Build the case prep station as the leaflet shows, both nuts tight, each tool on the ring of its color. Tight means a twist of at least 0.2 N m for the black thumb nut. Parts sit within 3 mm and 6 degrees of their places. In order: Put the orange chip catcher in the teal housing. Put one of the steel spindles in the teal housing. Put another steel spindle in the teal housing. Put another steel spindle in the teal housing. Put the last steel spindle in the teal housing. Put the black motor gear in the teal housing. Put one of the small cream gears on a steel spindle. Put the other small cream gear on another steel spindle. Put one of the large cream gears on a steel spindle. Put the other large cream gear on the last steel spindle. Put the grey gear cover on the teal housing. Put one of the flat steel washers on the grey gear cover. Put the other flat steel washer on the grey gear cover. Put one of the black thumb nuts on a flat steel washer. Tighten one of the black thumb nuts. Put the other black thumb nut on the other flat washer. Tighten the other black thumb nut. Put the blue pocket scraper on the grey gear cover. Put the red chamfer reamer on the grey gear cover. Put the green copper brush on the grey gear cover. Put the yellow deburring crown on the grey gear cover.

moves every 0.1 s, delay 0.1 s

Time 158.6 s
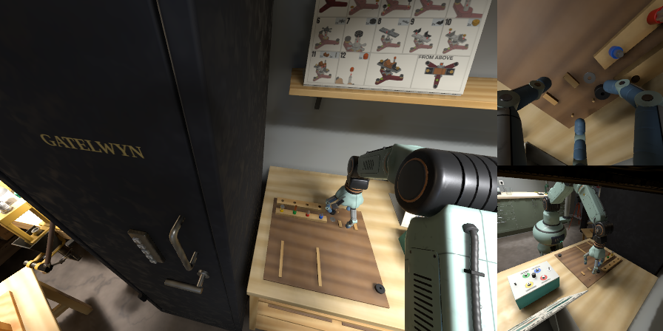C540 R592666368504600499498501600074t500448647i536521644m463521645e571553300

R494502501501510503500t500511496i490494489m511494488
R496501501501507502500t500512492i491495493m510495491
R494502501t500512489i492495497m509495495
R491504501t500512489i495497499m507496498
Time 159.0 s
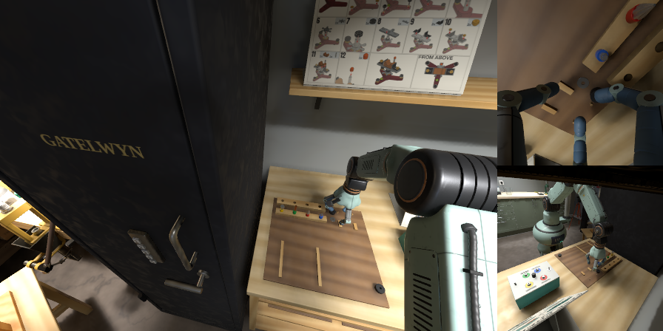C540 R590667369501600500509500600049t500461642i525515633m474515633e571553300

R492508501500500500500t500510493i496498500
R494511501t500508497i498499500
R497509501t500506499
Rt500505500
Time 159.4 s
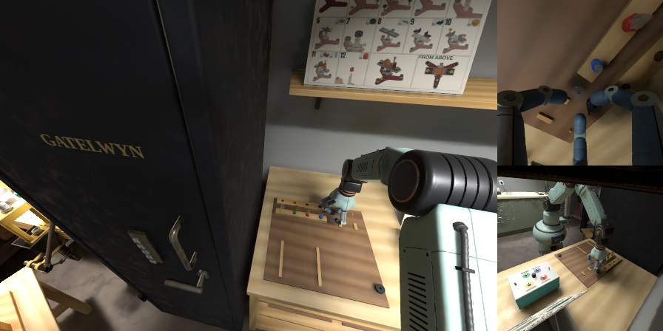C540 R587670369501600500509500600033t500473633i521512633m479512632e570555302

Rt500494502i497498499m503498499
Rt500502500i499500500m501500500
R500501500
R501507499
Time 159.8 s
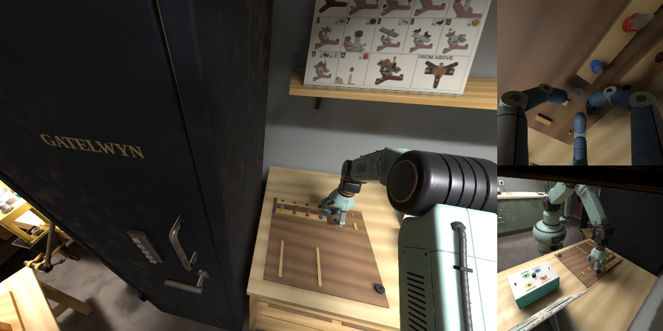C540 R587671369501600500509500600030t500475633i519511632m481511632e570555302

R501513498i501500500
R501516499i501500500
R500515500
R500509500
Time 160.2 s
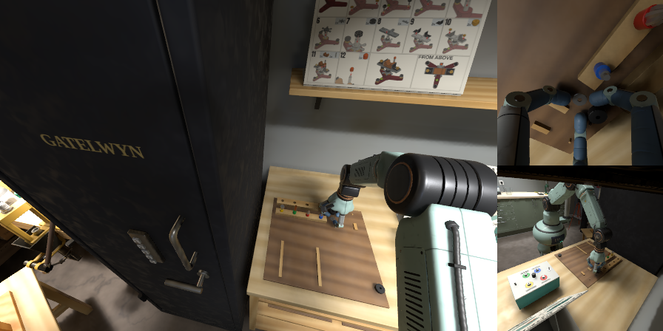C540 R587676369501600500509500600029t500477633i520511633m481512632e571557303

hold
hold
Rt500504500i496498500m504497500
hold
Rt500504500
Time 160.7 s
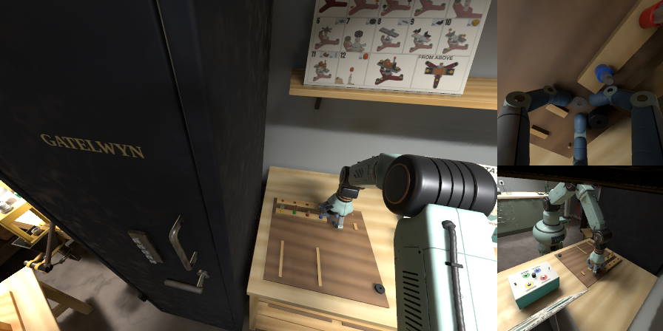C540 R587677369501600500509500600028t500478632i519511632m481511632e571559304

Rt500503501i496498501m504498501
R500501500t500503501m504498501
Rt500503501i496498501
Rt500504500i496497500m504497500
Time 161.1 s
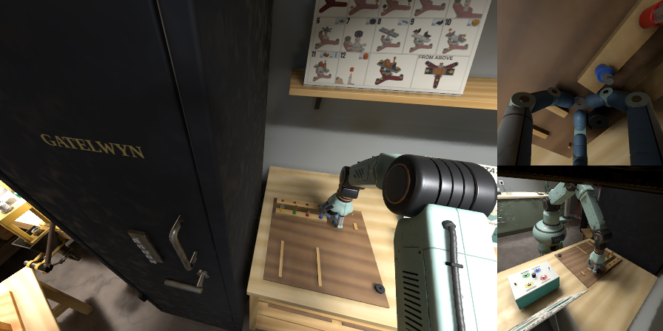C540 R587677369501600500509500600016t500483633i514508633m487508633e571559304

Rt500500499i499499499m501499499
Rt500502498i497498497m504498497
Rt500503497i495497496m505497496
R500500500
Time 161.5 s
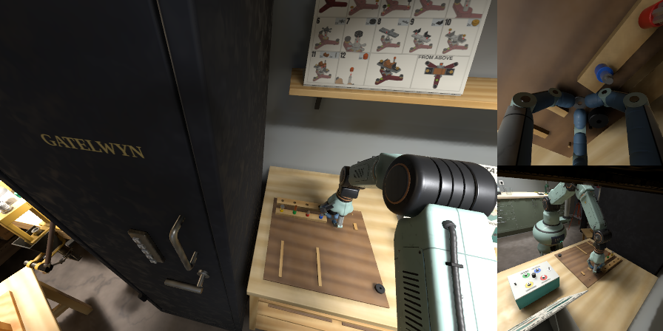C540 R587677369501600500509500600015t500483633i514508633m487507633e571559304

R500496500
R500492500
R500491500
R501490499
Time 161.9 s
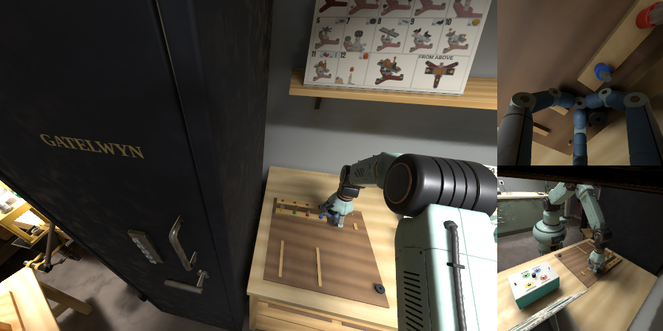C540 R587676369501600500509500600015t500483632i514508632m487507633e571558303

R505488497
R512486494
R521485489
R528484486500496501500
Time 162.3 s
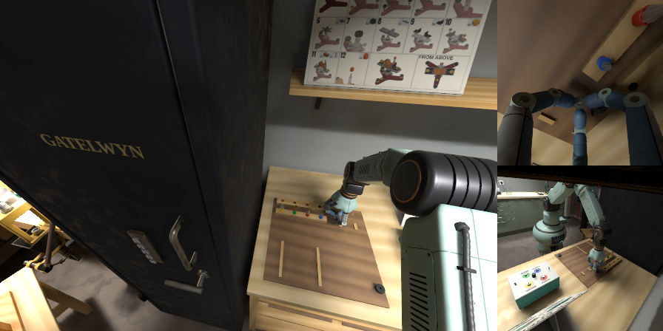C540 R590671367501600500509500600015t500483632i514508632m487507633e572554301

R532485484499488500500
R536487481499481500500
R540487479500477500500
R544487478500476500500
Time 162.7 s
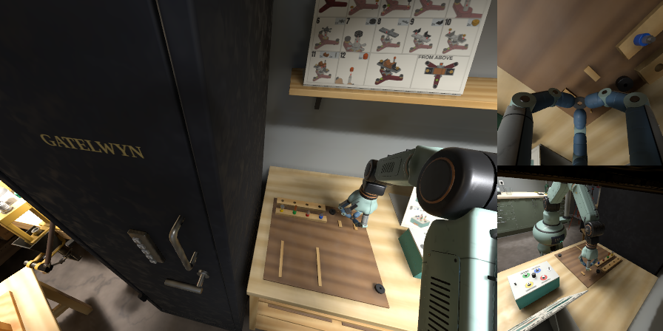C540 R603664361500600500493500600015t500483632i514508632m487507633e578550296

R546488477500477500500
R545489477499479500500
R545489477499481499500
R545489477500481499500
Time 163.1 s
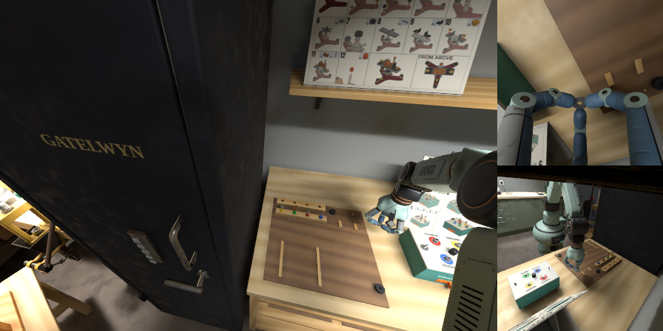C540 R623659351499600500460500592015t500483632i514508632m487507633e586547289

R546489477500481500500
R545489477500482500500
R545490477499481499500
R545490477499480499500
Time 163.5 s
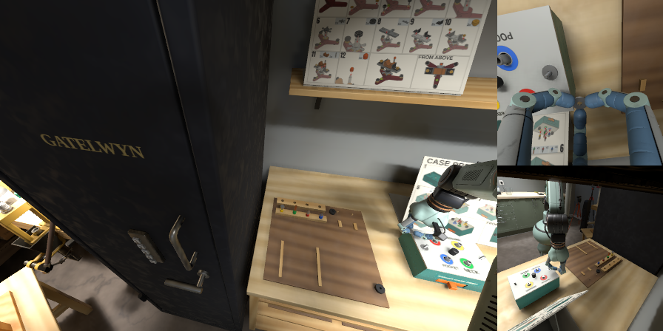C540 R645653340500600500433500575015t500483632i514508632m487507633e597547282

R545491477500480500500
R545491477500478500500
R544492478500476500500
R540494480500477499500
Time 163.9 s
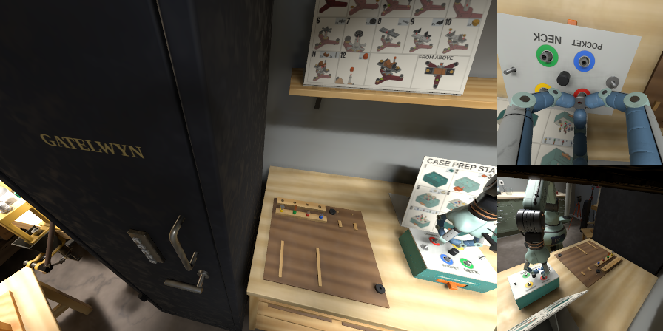C540 R663650332500600500416500554015t500483632i514508632m487507633e604550279

R534496483500481499500
R530499485500488500500
R530503485500495500500
R525508488
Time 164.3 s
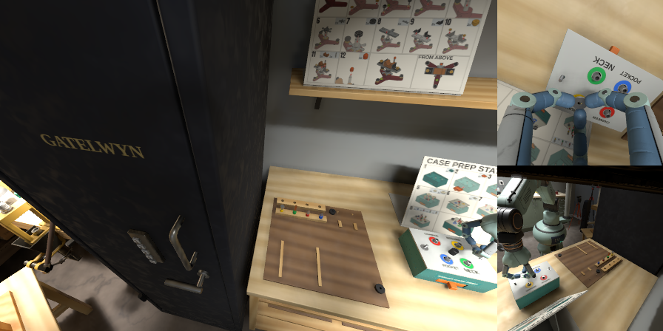C540 R680648323499600500404499528015t500483632i514508632m487507633e615558275

R513514493
R504513498
R500506500
hold
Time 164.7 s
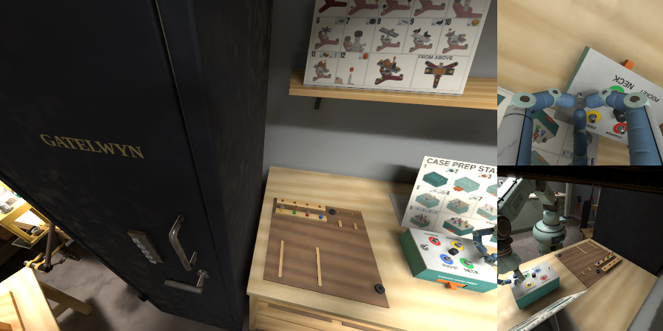C540 R685653321500600500404500527015t500483632i514508632m487507633e617561275

hold
R500500501
R500501502501500499500
R500502502
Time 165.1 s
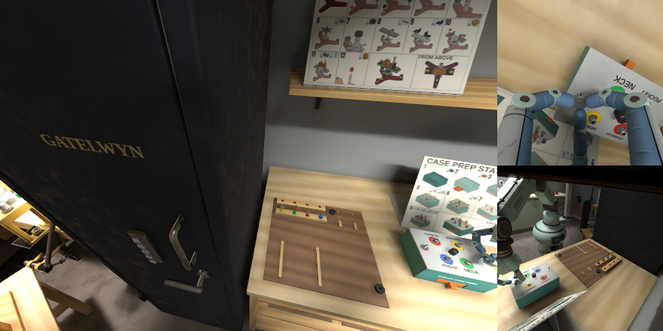C540 R685653321500600500404500527015t500483632i514508632m487507633e617561275

R500503501501500500500
R500504500
R501504499
R500505500
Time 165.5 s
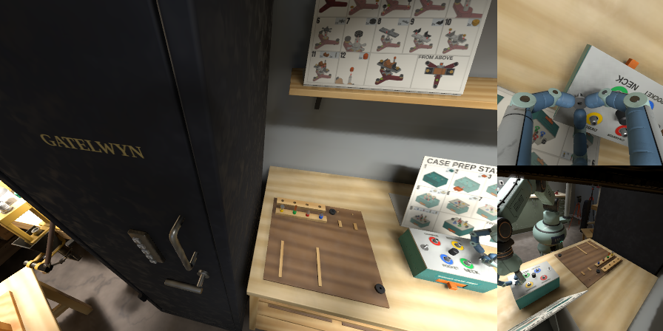C540 R685654321500600502404500527015t500483632i514508632m487507633e617561275

R500506500
R500508500
R500510500i496497498
R500507500
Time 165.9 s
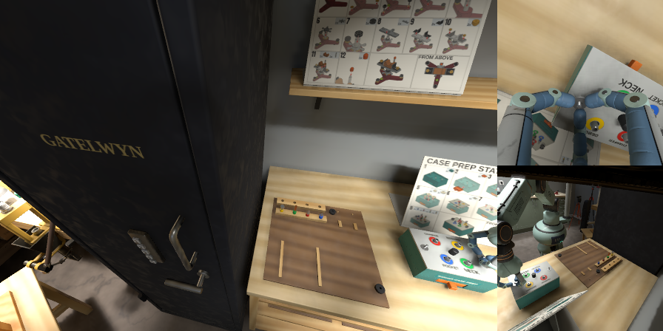C540 R685657321500600502404500527015t500483632i514508632m487507633e618562275

hold
hold
Rt500502499i498499499m503499498
Rt500501500i500500499m501500500
Rt500498500i502501500m498501500
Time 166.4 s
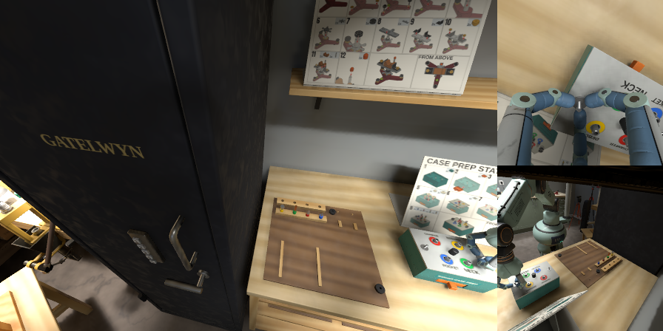C540 R685658321500600502404500527015t500483632i514508633m487507633e618563275

Rt500495500i504502500m496502500
Ri504503500m495502500
Rt500496500
Ri502501500m498501500
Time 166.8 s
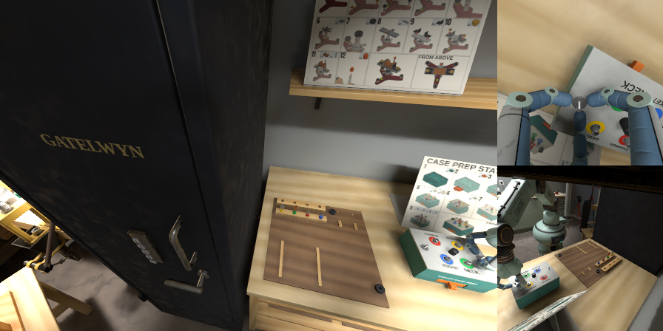C540 R685659321500600502404500527023t500479632i517510632m483509633e618563275

hold
R500496500t500501500
R500488500t500501500
R495482499m499501500
R487481498
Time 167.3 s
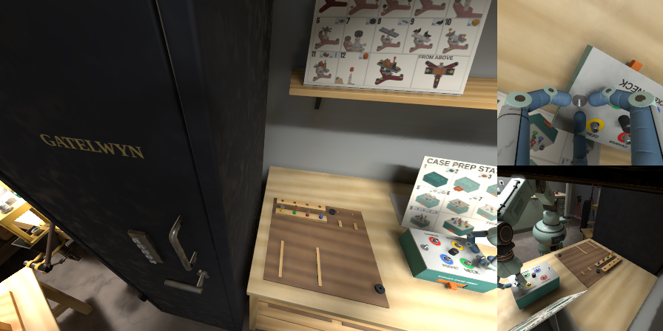C540 R685656321500600502404500527025t500479632i518510632m482510633e618562275

R478486496500499500500
R470492494
R463498493499496500500
R458501492499493500500
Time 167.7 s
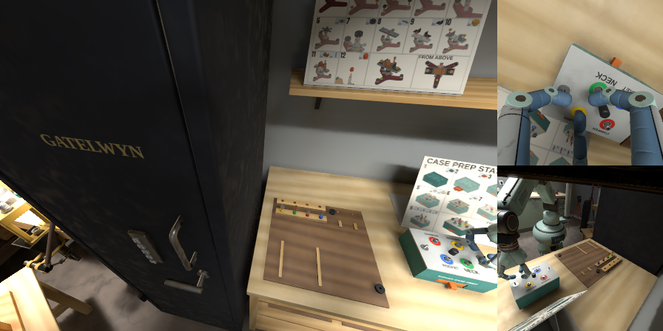C540 R677650319501600502404500527026t500479632i518510632m481511633e611552273

R454503491500491501500
R449504489500490501500
R447505489499491500500
R447506490499492500500
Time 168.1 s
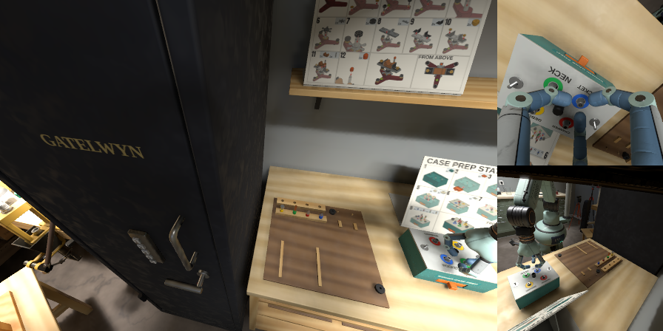C540 R657652315501600502401500514026t500479632i518510632m481511633e600539270

R447508490499492501500
R447508489499492501500
R448509489499492501500
R448510490500491501500
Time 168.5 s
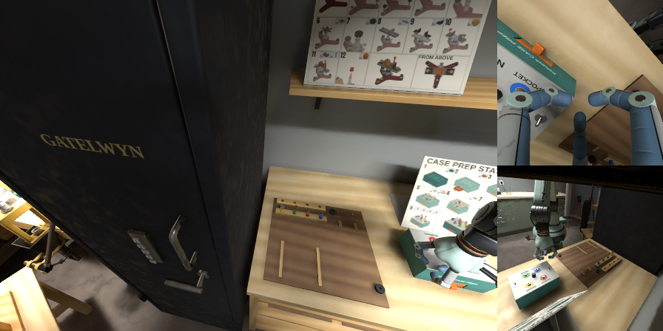C540 R634655310501600500400501502026t500479632i518510632m481511633e588531268

R451510490500491501500
R457510491499492501500
R462512492499494500500
R465515493
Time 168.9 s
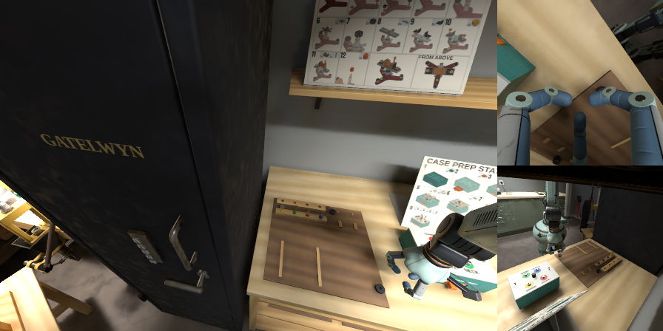C540 R613659305501600500401501490026t500479632i518510632m481511633e579526267

R472518495
R485518497
R496514499
R500507500
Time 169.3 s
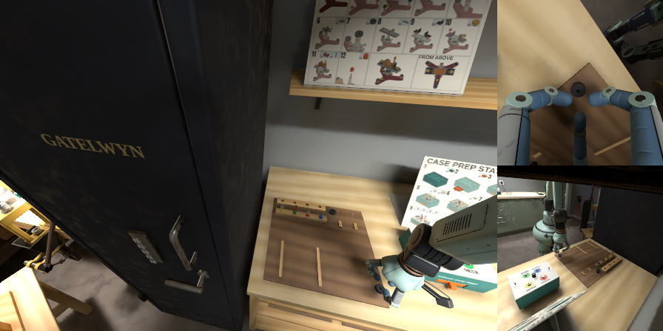C540 R601666303501600500401501487026t500479632i518510632m481511633e576527270

hold
hold
R503507500t500497500i503502500m497502500
R505515500500500501500
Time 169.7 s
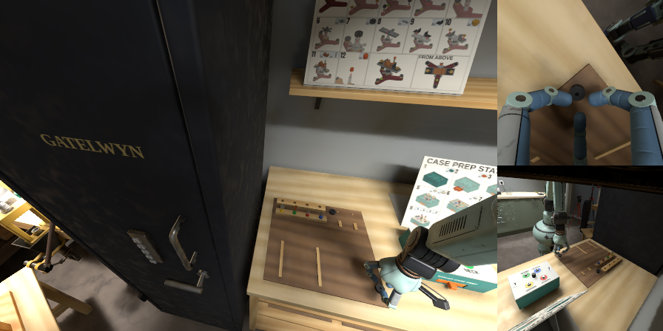C540 R601668303501600500401501487026t500479632i518510632m481511633e578529272

R504519501t500497500
R501517500
R500510500
hold
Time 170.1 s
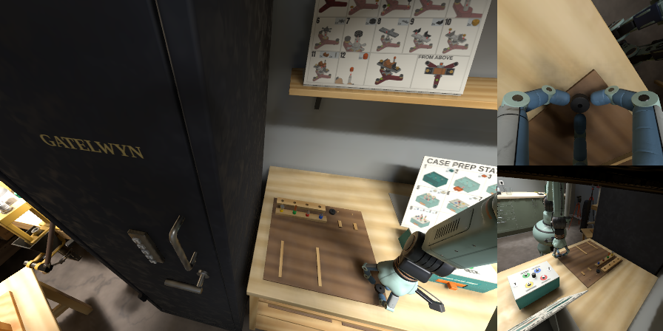C540 R602675303500600499401500487032t500476632i521512632m479512633e581533276

R500500500
hold
Rt500506500i496498500m505497500
hold
Ri496498500
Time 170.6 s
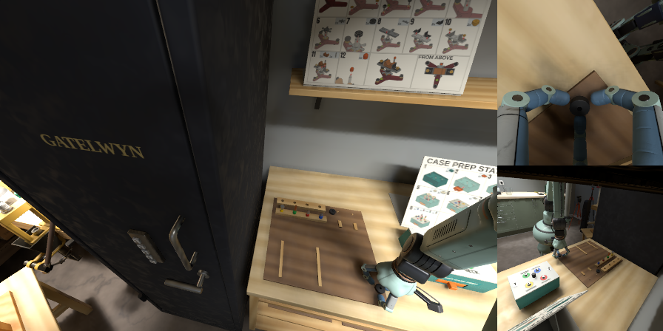C540 R602676303500600500401500487031t500477632i521512632m479512633e582533276

Rt500504500i496498500m505497500
Rt500498500i496498500m501500500
Rt500500499i497498499m503498498
Rt500503497i494497496m507496495
R500501500t500506496i492495494m510495493
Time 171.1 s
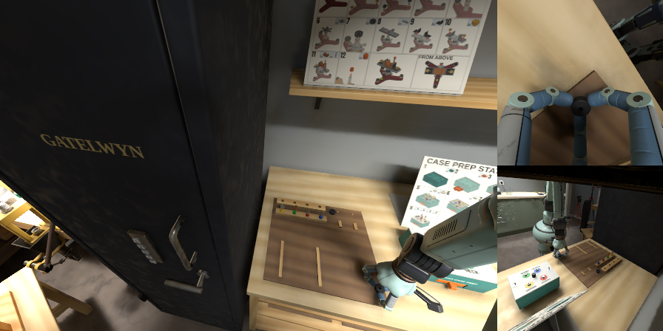C540 R602676303500600500401500487023t500480633i517510633m483510633e582533276

R500499500t500504497i493497495m508496495
R501493500t500504498
R503486501
R510480506
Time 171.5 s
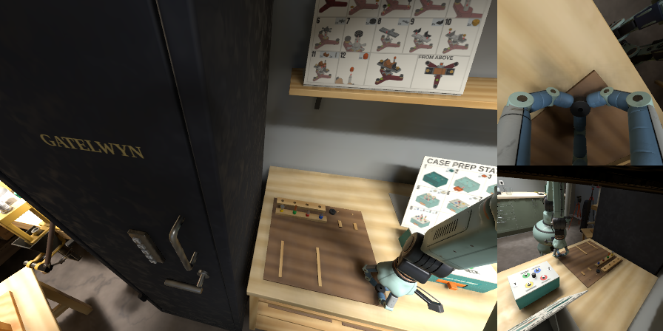C540 R602675303500600500401500487021t500481631i516509631m484509632e581532275

R518476511500499500500
R527475516500494500500i493497496
R533475520500489500500
R538475523500487500500
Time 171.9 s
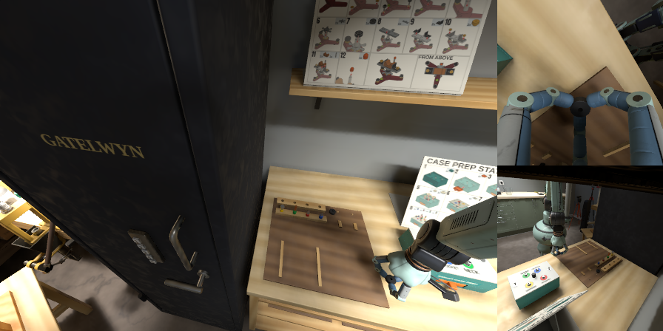C540 R610665307500600500401500484021t500481631i516509631m484509632e580529271

R541475524500487500500t500505498m508496496
R543477525500488500500
R543479525500488499500
R538483523500487499500
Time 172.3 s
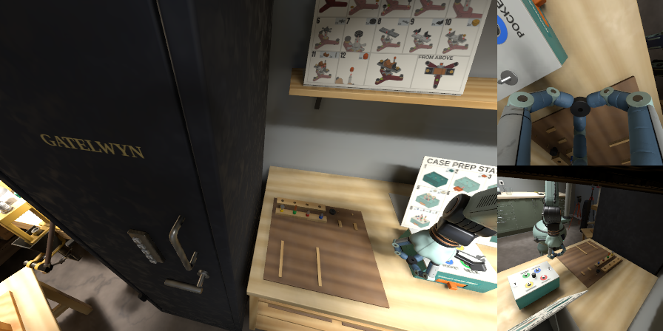C540 R627654318499600500406499465020t500482632i516509631m484509632e585531271

R533487520500488500500
R530493518501492500500
R525499515
R516508509500499499500
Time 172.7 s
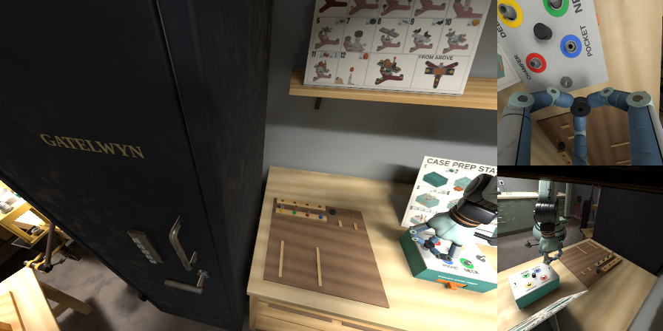C540 R642648327500600500413499450020t500482632i516509631m484509632e592538275

R507514504
R501510501
R500503500t500504497i492497496m509496495
R500500500501500500500
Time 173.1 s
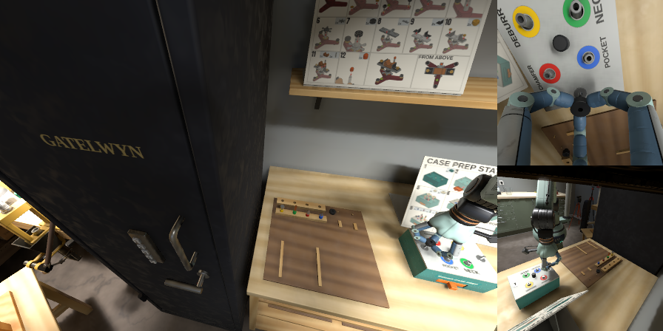C540 R646652330500600500414500449020t500482632i516509631m484509632e595542278

hold
hold
hold
R501501499
hold
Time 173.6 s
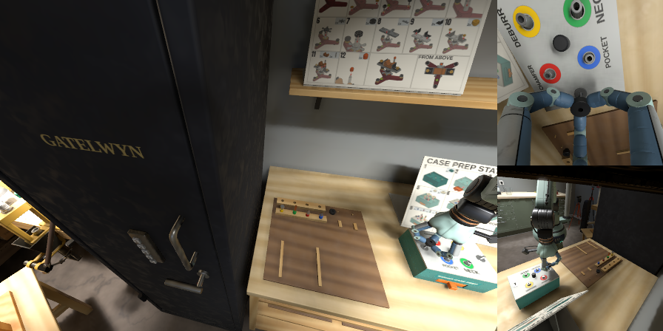C540 R646652330500600500414500449020t500482631i516509632m484509632e595542278

R500502500
R500503500
R500504500
R500503500
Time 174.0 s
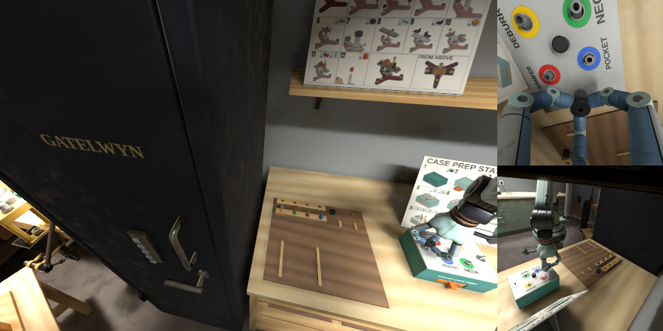C540 R647653330500600500414500449020t500482631i516509632m484509632e596542278

R500503500
hold
hold
hold
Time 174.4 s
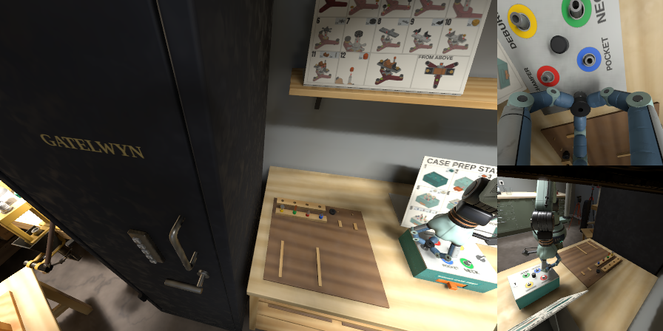C540 R647654330500600500414500449020t500482631i516509632m484509632e596543278

R500503500
R500507500
hold
R500502500
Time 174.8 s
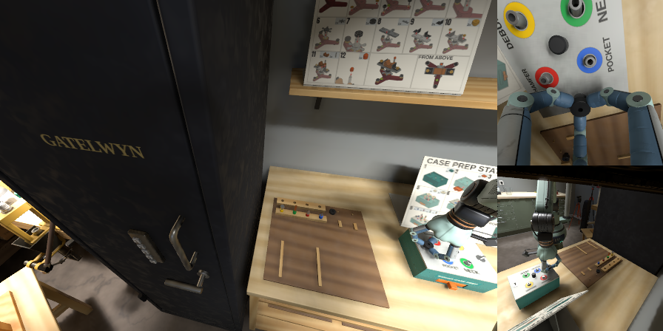C540 R647656330500600500414500449020t500482631i516509631m484509632e597543279

Rt500504498i492498496
hold
R499501500500504500500
R499501500500523500500
R500501500500543500500
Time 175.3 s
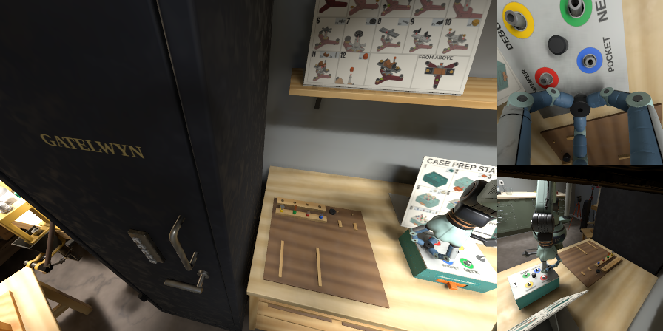C540 R647656330500600500413500451020t500482631i516509631m484509632e597544279

R500501500500554500500
R500501500500556500500
R500501500500556500500
R500501500500556500500
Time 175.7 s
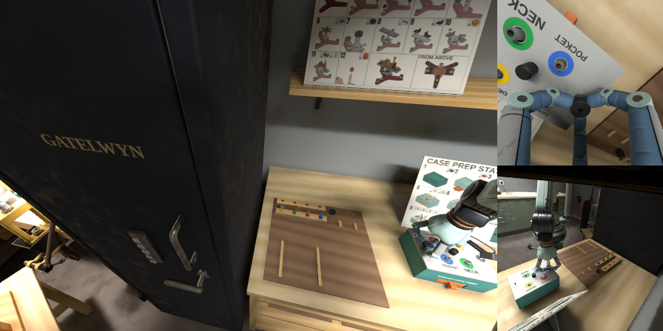C540 R647656330500600500405500531020t500482631i516509631m484509632e597544279

R500501500500556500500
R500501500500556500500
R500501500500556500500
R500501500500556500500
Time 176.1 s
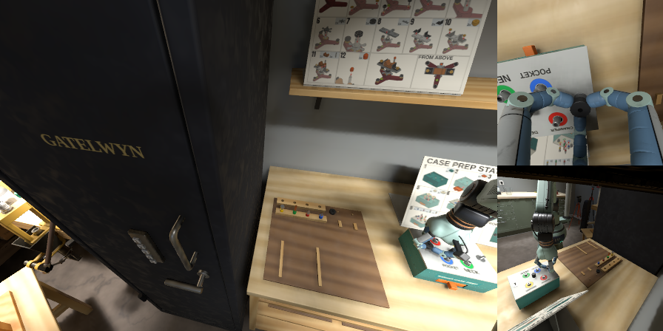C540 R647656330500600500449500586020t500482631i516509631m484509632e597543279

R500501500500556500500
R500501500500556500500
R500501500500556500500
R500501500500556500500
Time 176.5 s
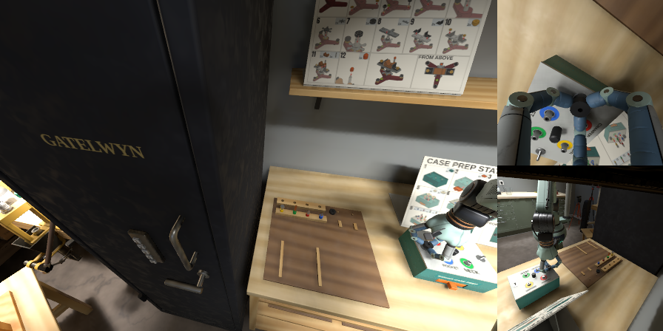C540 R647656330501600500539500592020t500482631i516509631m484509632e597544279

R500501500500555500500
R500501500501556500500
R500501500501556500500
R500500500500556500500i492499496m509496494
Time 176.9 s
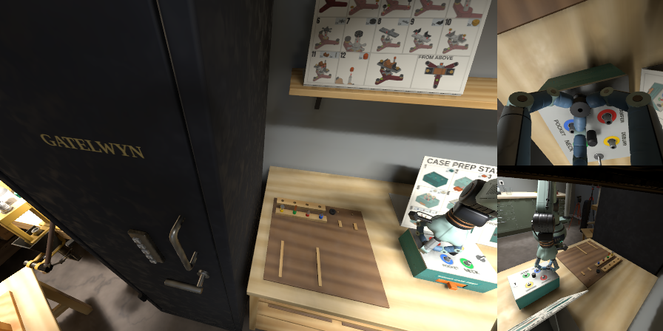C540 R647656330500600500594500534020t500482631i516509631m484509632e597543279

R500501500500556500500
R500501500500556500500
R500500500500555500500
R500500500500556500500
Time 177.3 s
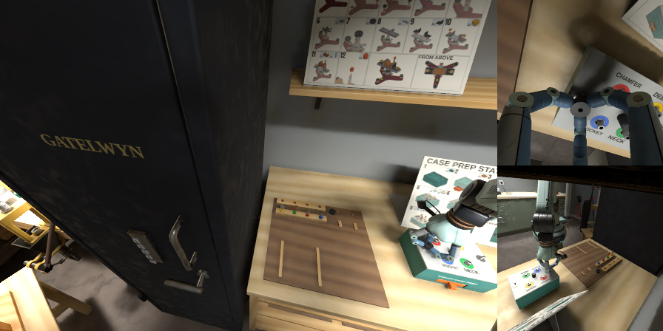C540 R647656330500600500593500463020t500482631i516509631m484509632e597544279

R500500500500555500500
R500500499500555500500
R500500499500556499500
R500500500500556499500
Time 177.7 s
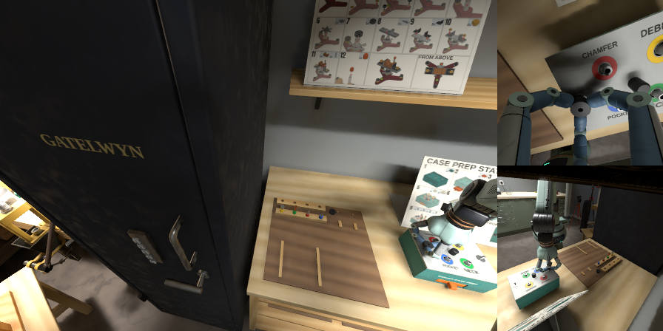C540 R647656330500600500535500406020t500482631i516509631m485509632e597544279

R500500500501555500500
R500500499501552500500
R500500499500532500500
R500500500499512500500
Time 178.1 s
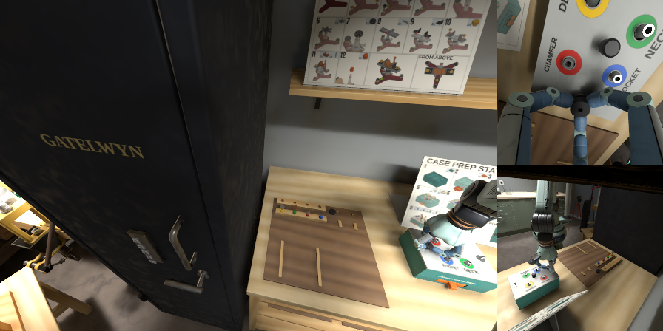C540 R647656330500600501457500410020t500482631i516509631m484509632e597544279

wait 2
Rt500503498i494499497m506497496
Rt500501499i498500499m502499499
Rt500499500i501500500m499500500
Rt500497500i502501500m498501500
hold
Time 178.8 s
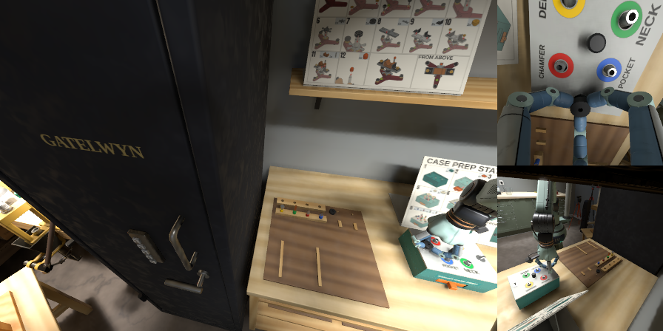C540 R647656330500600500447500415023t500480631i517509632m483510632e597544279

hold
R500501500500496500500i501501500
R500500500500477500500m499501500
R500500500500456500500t500499501i501501501
R500500500500446500500m498501501
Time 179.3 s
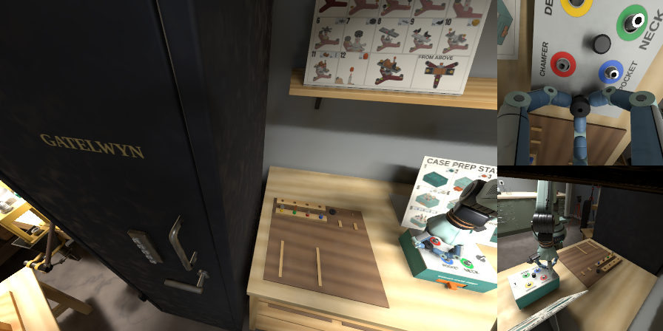C540 R647656330500600500468500405027t500478631i519510631m482511632e597544279

R500500500500445500500
R500500500500445501500
R500500500500445501500
R500500500500444500500
